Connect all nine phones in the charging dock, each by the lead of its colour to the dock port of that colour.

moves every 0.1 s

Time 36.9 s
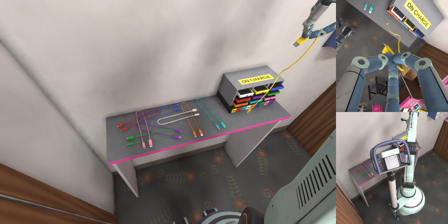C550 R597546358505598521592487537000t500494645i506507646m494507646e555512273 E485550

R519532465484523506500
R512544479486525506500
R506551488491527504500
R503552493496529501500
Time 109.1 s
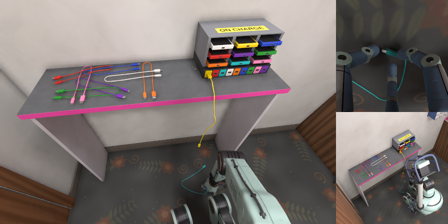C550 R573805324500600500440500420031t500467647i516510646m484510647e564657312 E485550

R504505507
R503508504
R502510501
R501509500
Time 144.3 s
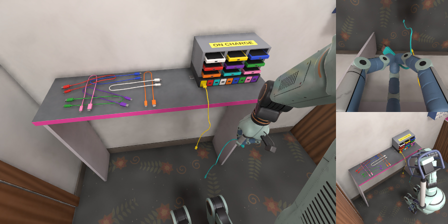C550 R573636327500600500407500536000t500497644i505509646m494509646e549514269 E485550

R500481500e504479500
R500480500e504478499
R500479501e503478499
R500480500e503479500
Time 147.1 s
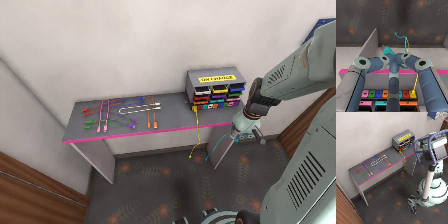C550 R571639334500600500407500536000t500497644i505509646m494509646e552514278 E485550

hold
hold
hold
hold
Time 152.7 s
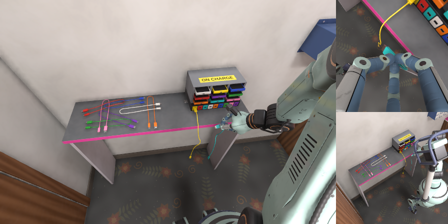C550 R562646354460579546587517547000t500497644i505509646m494509646e563521291 E485550

R497504506496523512500
R497505506496523512500
R496505506495523512500
R496505507495523512500
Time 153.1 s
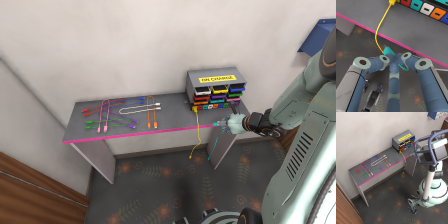C550 R561648357463575554592536513000t500497644i505509646m494509646e564522294 E485550

R497505507496523512500
R497505507496522512500
R496505507496522512500
R496506508496522512500
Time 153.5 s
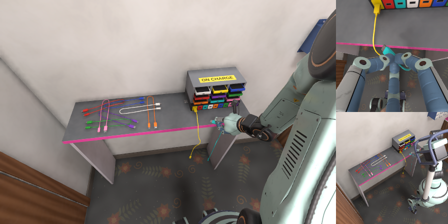C550 R559650361469573561583553480000t500497644i505509646m494509646e563524297 E485550

R496506508496523512500
R495506508496523512500
R495506509496523513500
R496506510497523513500
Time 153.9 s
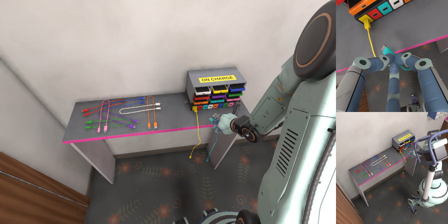C550 R557653365477571566559565451000t500497644i505509646m494509646e560526300 E485550

R496506511497522512500
R496506511497522512500
R496507513498523513500
R496507515499522512500
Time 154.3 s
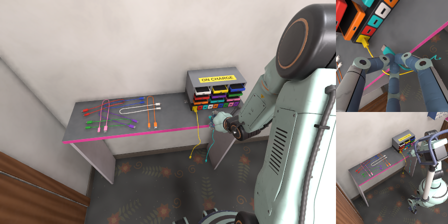C550 R556656371486570570525571434000t500497644i505509646m494509646e557528304 E485550

R496508520500518510500
R496510525500513507500
R497510525500507504500
R497508521
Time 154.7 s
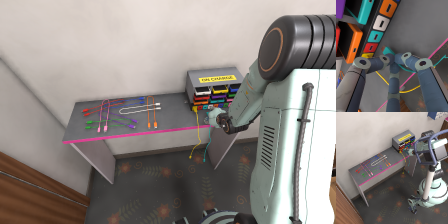C550 R555660381491569572507572431000t500497644i505509646m494509646e554534311 E485550

R498504512
R499501504
hold
hold
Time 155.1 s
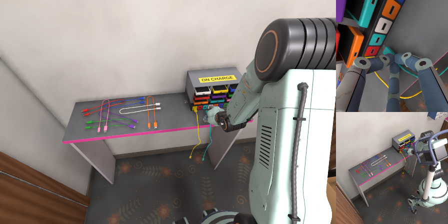C550 R554660383491569572507573432000t500497644i505509646m494509646e553535312 E485550

hold
hold
hold
hold
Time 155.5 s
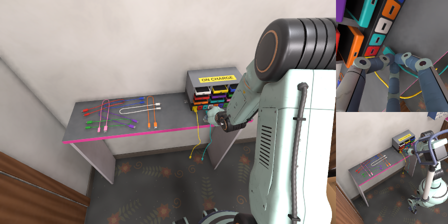C550 R554660383491569572507573432000t500497644i505509646m494509646e553535312 E485550

hold
hold
hold
hold
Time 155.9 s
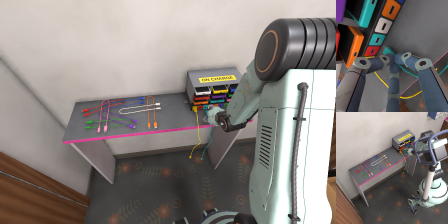C550 R554660383491569572507573432000t500497644i505509646m494509646e553535312 E485550

hold
hold
R500500500500501500500
hold
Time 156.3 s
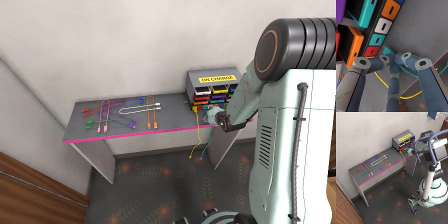C550 R554660383491569572507573432000t500497644i505509646m494509646e553535312 E485550

hold
hold
R500501503501500499500
R500502506502500498500
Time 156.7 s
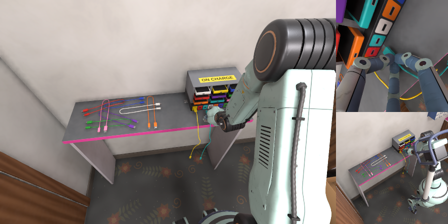C550 R554661384492568573508573432000t500497644i505509646m494509646e553535313 E485550

R499501507
R499500508
R499500507
R499500506
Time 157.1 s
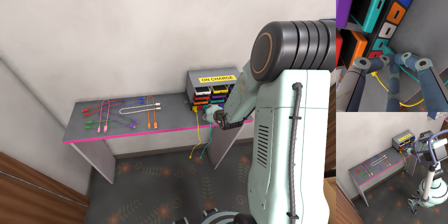C550 R554661387493568573508574433000t500497644i505509646m494509646e552537314 E485550

R500500504
R500500503
R499500503
R499500504
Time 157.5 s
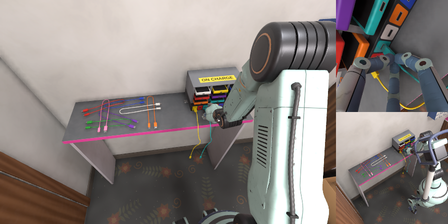C550 R553661388493568573508574433000t500497644i505509646m494509646e552537314 E485550

R500500504
R500500504
hold
hold
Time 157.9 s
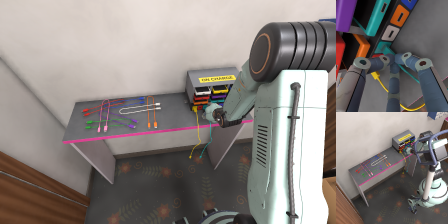C550 R553661389493568573508573433000t500497644i505509646m494509646e552537315 E485550

hold
R499500504
R499500506
R499500507
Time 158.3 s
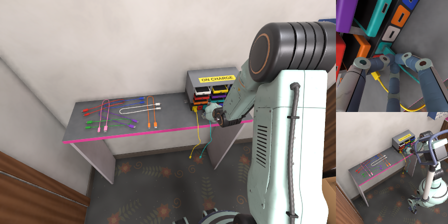C550 R553661390493568573508573432001t500497643i505509646m494510646e552537315 E485550

R499500508
R499500509
R499499510
hold
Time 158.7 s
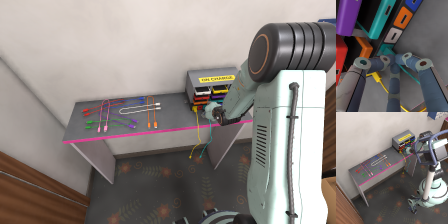C550 R553661391493568573508573432001t500498643i505510646m494510646e552538315 E485550

hold
hold
R500500502
R501500499
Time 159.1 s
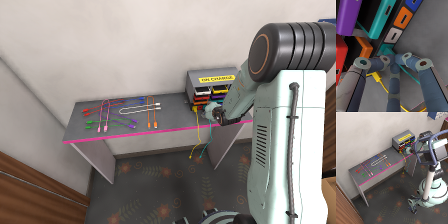C550 R553661391493568573508573433001t500498643i505510646m494510646e552538315 E485550

R501500499
hold
hold
Rt500489500i507504499m493504499
Rt500491499
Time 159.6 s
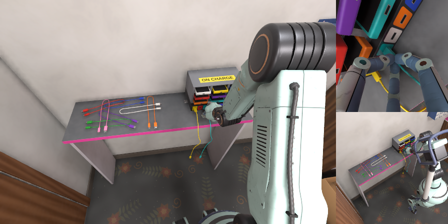C550 R553661391492568573508574433001t500496643i506509646m494509646e552538315 E485550

Rt500491498
Rt500486502i505504501m492507501
Rt500490503i500501501m493507501
Rt500495504i498499501m495508503
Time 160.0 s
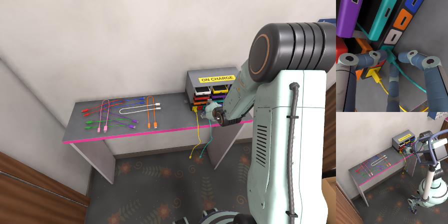C550 R553661391493567573508574433023t500480644i513514646m486513645e552538315 E485550

R499500498t500500502m500503502
Rt500500501i500497500m503494500
Ri502496500m503491499
Ri502496500m502492499
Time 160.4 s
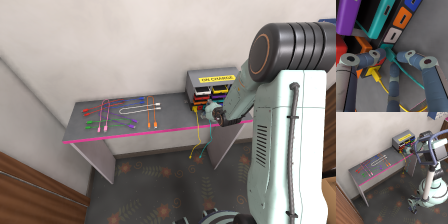C550 R553661390493568573508574433021t500480646i512511646m486513647e552538315 E485550

hold
hold
Rm500498500
R501494494m501497500
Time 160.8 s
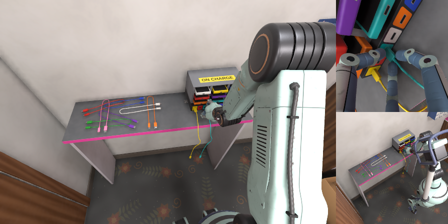C550 R553661390493568573508574433019t500479646i513508646m486509647e552538315 E485550

R502483481m501496500
R503476471m501499500
R502475467m500501500
R502476467
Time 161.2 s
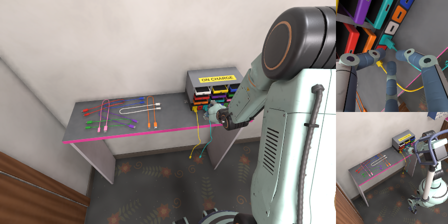C550 R554652380493567574508574433017t500479646i513508646m487507647e552528305 E485550

R501476467500500500500
R500476467
R501476467
R501481474
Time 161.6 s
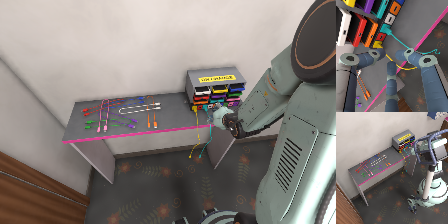C550 R555641365493567574508574433018t500479646i513508646m487507647e551518289 E485550

R500491487
R500498497
hold
hold
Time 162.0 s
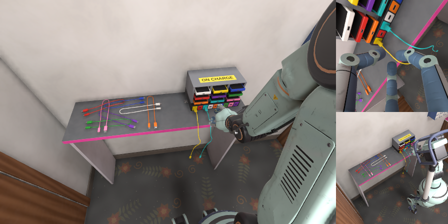C550 R555639361493567574508574433018t500479646i513508646m487507647e550516284 E485550

B500501500
B501504499
B503508498
B505512497
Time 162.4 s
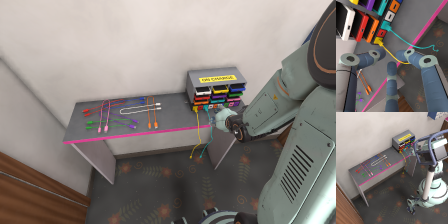C550 R555639361493567574508574433018t500479646i513508646m487507647e550516285 E485550

B507516496
B508520495
B509524493
B511528493
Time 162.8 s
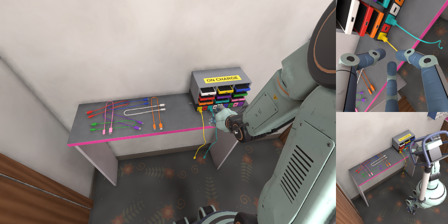C550 R555639361493567574508574433018t500479646i513508646m487507647e550516285 E485550

B512531492
B513532492
B513534491
B514536491
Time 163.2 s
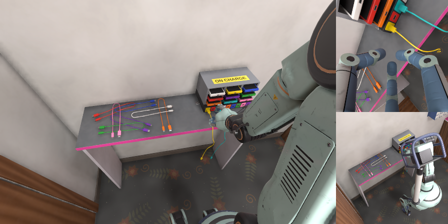C550 R555639361493567574508574433018t500479646i513508646m487507647e550516285 E485550

B515537490
B515537490
B515537490
B514537490
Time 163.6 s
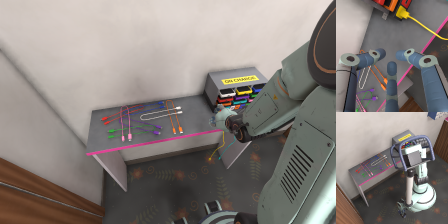C550 R555639361493567574508574433018t500479646i513508646m487507647e550516285 E485550

B514536491
B514535491
B513532492
B511529492
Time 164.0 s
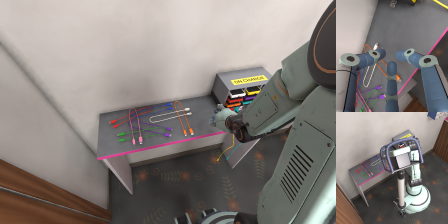C550 R555639361493567574508574433018t500479646i513508646m487507647e551516285 E485550

B510527493
B509524494
B508520495
B507516496
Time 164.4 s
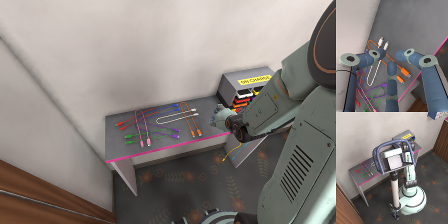C550 R555639361493567574508574433018t500479646i513508646m487507647e551516285 E485550

B505512497
B503508498
hold
hold
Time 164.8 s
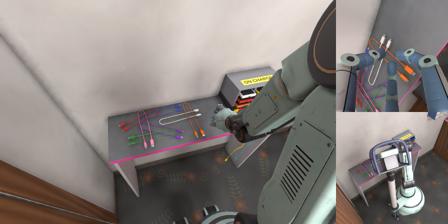C550 R555639361493567574508574433018t500479646i513508646m487507647e551516285 E485550

hold
R500491502501497498500
R498484504502492495500
R496489507503485490500
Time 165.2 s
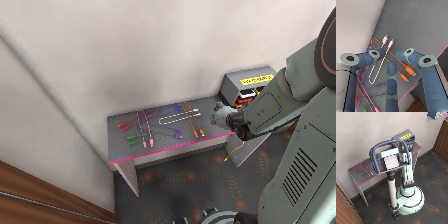C550 R555635362491567574514574435018t500479646i513508646m487507647e550515281 E485550

R496499511503478486500
R495504513503475484500
R496506511503474484500
R496506510504474484500
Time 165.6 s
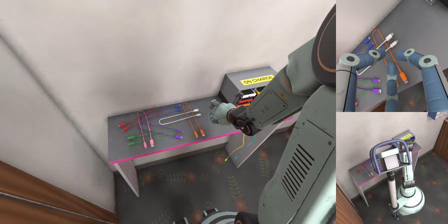C550 R552636367481567572553569450018t500479646i513508646m487507647e552517285 E485550

R496506509504474485500
R496505509505474485500
R497505509506474485500
R497505509506474485500
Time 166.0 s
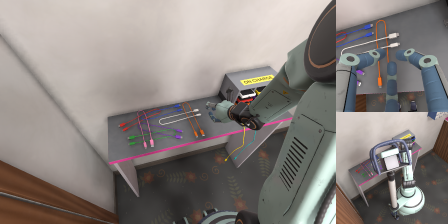C550 R550638371469567567581555482018t500479646i513508646m487507647e555520291 E485550

R497504508506474486500
R497504508506474486500
R497504508507474486500
R497505508507474486500
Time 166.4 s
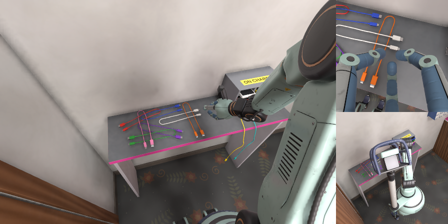C550 R548640374459569560591535522018t500479646i513508646m487507647e557523296 E485550

R497504508507474486500
R497504508508474487500
R497504508508474487500
R498504507508474487500
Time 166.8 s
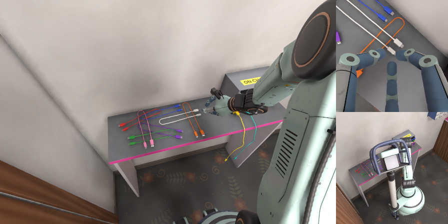C550 R547642377453572550580512559018t500479646i513508646m487507647e559526300 E485550

R497503507508473487500
R497503508508473488500
R497504508508474488500
R497504507508474488500
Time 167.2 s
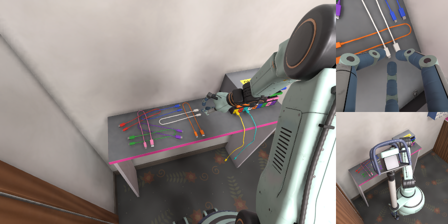C550 R546644380449577539550489586018t500479646i513508646m487507647e560529304 E485550

R497504507508473488500
R497503507508473488500
R497503507508474489500
R496503507508473489500
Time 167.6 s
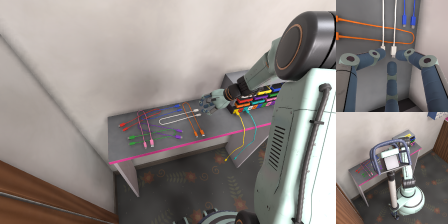C550 R544646383450582528508472596018t500479646i513508646m487507647e559532308 E485550

R496504507507473488500
R497504507507473488500
R496503507507473489500
R496503508507473489500
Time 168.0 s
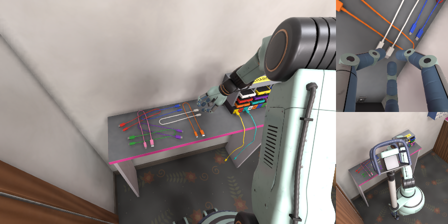C550 R543647386455588518464464586018t500479646i513508646m487507647e557535312 E485550

R496504508507472489500
R496504508506472489500
R496504507505472489500
R496504507505473489500
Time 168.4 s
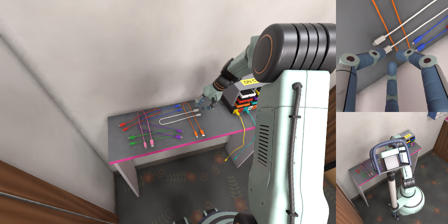C550 R541649389465593509426467559018t500479646i513508646m487507647e554538315 E485550

R495504508505473489500
R495505508504472489500
R495505508504472488500
R495505508503472488500
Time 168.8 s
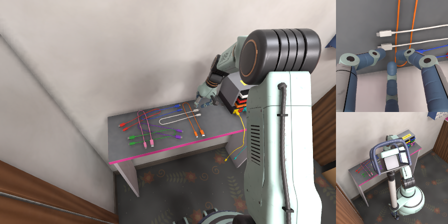C550 R540651392480598504404479520018t500479646i513508646m487507647e549542318 E485550

R495507508502472489500
R495509508502472489500
R496511507501474489500
R497514505500481492500
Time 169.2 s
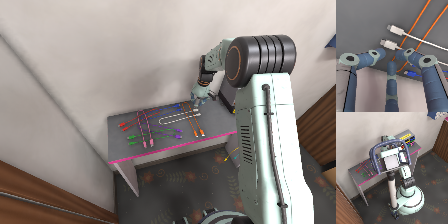C550 R538655396496600501402496478018t500479646i513508646m487507647e544547322 E485550

R498517502499490496500
R500511501500496498500
R500504500
hold
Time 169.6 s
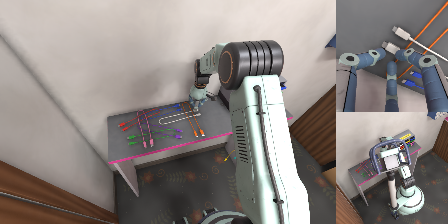C550 R538660396500600500405500469018t500479646i513508646m487507647e542550324 E485550

hold
Rt500489500
hold
hold
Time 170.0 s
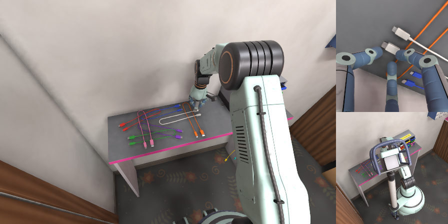C550 R538660396500600500405500469023t500471646i513508646m487507647e542550324 E485550

Rt500497500
hold
hold
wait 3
R497506496500501500500
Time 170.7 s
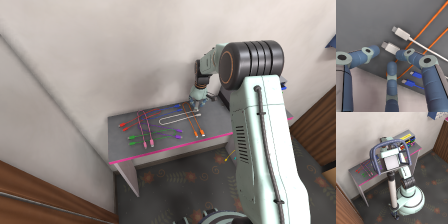C550 R538660396500600500405500470025t500468646i513508646m487507647e542550324 E485550

R494510493
R495510495500501500500
R497507497
R499505499
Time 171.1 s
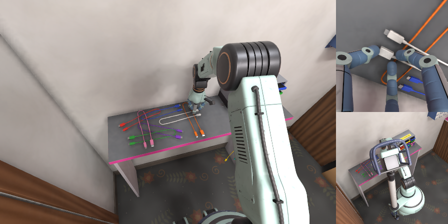C550 R536664394500600500404500471025t500468646i513508646m487507647e541550324 E485550

R500504500
R501503500
R500502500
R500502500
Rt500501501
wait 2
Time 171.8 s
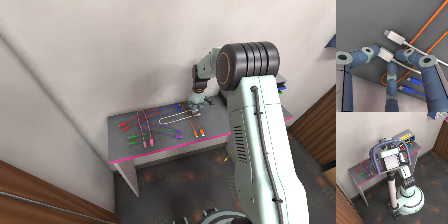C550 R536665394500600500404500471025t500469647i513508646m487507647e541551325 E485550

Ri491494498m509495498
Ri489493496m511494496
Rt500499499m512493495
Ri487491493m514491492
